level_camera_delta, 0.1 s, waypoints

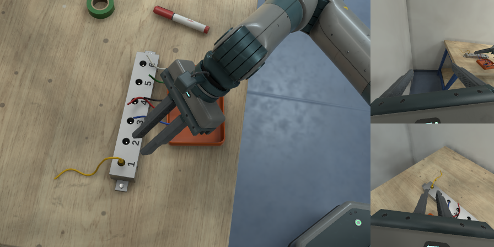R -53 859 319, -61 73 -31, -45 0 89, 26. L 212 714 -233, -82 50 28, 16 -27 95, 128. Camera 947, 3 92 38, 100 -3 0

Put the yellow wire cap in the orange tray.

R453536475499502502500 L500500500500500500500
